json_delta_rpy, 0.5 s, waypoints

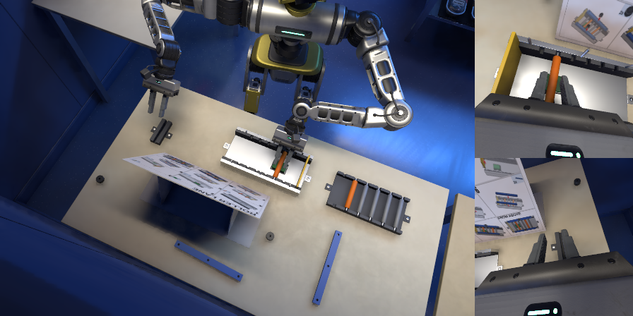R 403 -403 1002, 70 -13 -70, -18 -98 0, 30. L 453 48 894, 66 -13 -74, -20 -98 0, 26. Base. Camera 927 -18 1979, -39 -7 -92, -21 98 1

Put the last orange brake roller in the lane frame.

{"right": {"position": {"x": 0.0, "y": 0.1, "z": -0.1}}, "left": {"position": {"x": 12.1, "y": 75.6, "z": 43.5}, "rotation": {"roll": 0.1, "pitch": 0.0, "yaw": 0.0}, "grip": 0.27}}
